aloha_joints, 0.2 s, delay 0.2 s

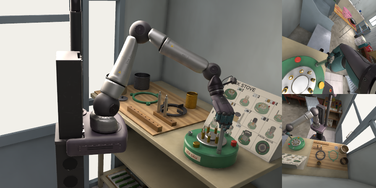R joints -30 30 -54 95 -11 49 70, 529 -182 198, 0 1 -100, 17 -99 -1, 3, tips 15 35 124, 16 60 125, 7 45 62, -10 43 56, -22 42 50. Torso joints 616. Base. Camera -98 -1204 776, 23 90 -37, 97 -22 6
[-0.516, 0.528, -0.935, 1.658, -0.191, 0.855, 1.225, 0.03, 0.015, 0.035, 0.124, 0.016, 0.060, 0.125, 0.007, 0.045, 0.062, -0.010, 0.043, 0.056, -0.022, 0.042, 0.050, 0.616, 0.000, 0.000, 0.000]

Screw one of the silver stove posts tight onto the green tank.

[-0.353, 0.886, -1.024, 1.202, 0.115, 1.617, 1.888, 0.00, 0.020, 0.057, 0.116, 0.019, 0.041, 0.118, 0.007, 0.045, 0.062, -0.010, 0.042, 0.056, -0.022, 0.042, 0.050, 0.616, 0.000, 0.000, 0.000]
